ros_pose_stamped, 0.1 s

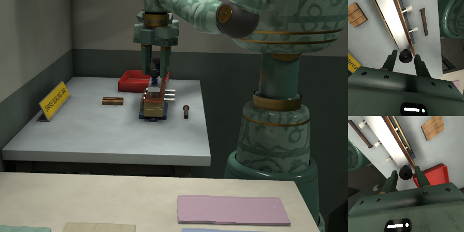R 328 -196 925, 1 0 -100, 96 -30 1, 46. L 326 -5 928, 0 -1 -100, -83 55 -1, 46. Base. Camera 249 1390 1202, 2 -96 -27, -100 -2 3
right_pose: {position: {x: 0.3284, y: -0.1956, z: 0.9252}, orientation: {x: 0.805, y: 0.593, z: 0.003, w: 0.004}}
right_gripper: {position: 0.0464}
left_pose: {position: {x: 0.3261, y: -0.0047, z: 0.9281}, orientation: {x: 0.473, y: -0.881, z: 0.003, w: 0.000}}
left_gripper: {position: 0.0464}
base: {forward: 0.0000, left: 0.0000, turn_left: 0.000}

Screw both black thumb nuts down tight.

right_pose: {position: {x: 0.3286, y: -0.1958, z: 0.9248}, orientation: {x: 0.890, y: 0.456, z: 0.002, w: 0.004}}
right_gripper: {position: 0.0224}
left_pose: {position: {x: 0.3268, y: -0.0058, z: 0.9288}, orientation: {x: 0.324, y: -0.946, z: 0.003, w: 0.001}}
left_gripper: {position: 0.0224}
